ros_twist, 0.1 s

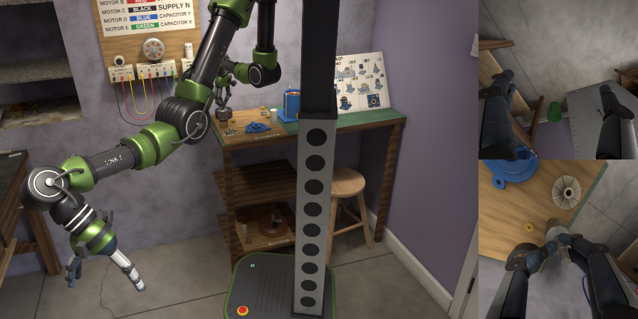R 332 -488 130, 7 11 -99, 49 86 13, 1, tips 0 -9 144, 12 9 146, -12 8 146. L 298 724 209, 0 0 -100, -100 0 0, 126, tips 0 75 145, 12 -74 147, -12 -74 147. Base. Camera -110 1235 806, 19 -85 -49, -98 -19 -5

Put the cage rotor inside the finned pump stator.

right_twist: {linear: {x: 0.001, y: -0.001, z: 0.039}, angular: {x: 0.00, y: 0.00, z: 0.00}}
right_gripper: {position: 0.000}
right_thumb: {thumb_x: 0.000, thumb_y: 0.000, thumb_z: 0.000}
right_index: {index_x: 0.000, index_y: 0.000, index_z: 0.000}
right_middle: {middle_x: 0.000, middle_y: 0.000, middle_z: 0.000}
left_twist: {linear: {x: 0.000, y: 0.000, z: 0.000}, angular: {x: 0.00, y: 0.00, z: 0.00}}
left_gripper: {position: 0.126}
left_thumb: {thumb_x: 0.000, thumb_y: 0.000, thumb_z: 0.000}
left_index: {index_x: 0.000, index_y: 0.000, index_z: 0.000}
left_middle: {middle_x: 0.000, middle_y: 0.000, middle_z: 0.000}
cmd_vel: {linear: {x: 0.000, y: 0.000}, angular: {z: 0.00}}
